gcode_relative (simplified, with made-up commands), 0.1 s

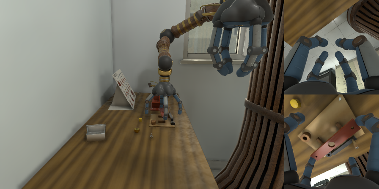R 487 -130 59, 1 0 -100, -100 7 -1, 172, tips 0 -96 179, 88 0 179, 0 96 179, -88 0 179. L 413 418 367, 0 0 -100, 0 -100 0, 36, tips 0 28 179, 27 0 179, 0 -27 179, -27 0 179. Base. Camera 703 892 420, -9 -97 -24, -100 9 0

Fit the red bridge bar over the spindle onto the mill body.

T1 G91 G1 X-0.1 Y-1.3 Z21.5 A0.0 B0.0 C0.0 S172.3
T2 G91 G1 X0.0 Y0.0 Z0.0 A0.0 B0.0 C0.0 S35.3
